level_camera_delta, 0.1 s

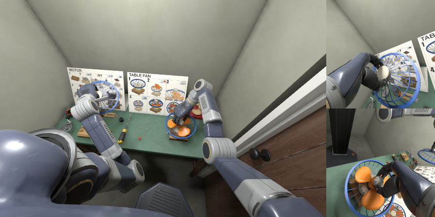R 106 595 376, 0 100 0, -88 0 -47, 25, tips 15 26 124, 24 67 125, 6 66 125, -10 40 64, -21 40 57. L -359 450 454, -20 84 50, 42 54 -73, 37, tips 15 -20 124, 25 -73 125, 7 -71 126, -10 -43 56, -22 -42 51. Base. Camera 740, 0 78 62, 100 0 0

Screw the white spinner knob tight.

R500500499500552500485t504535486i497480494m499483493r500500497l501500498 L501499499500500500485t505457482i497522493m499520493r500500500l501500500 B500500500
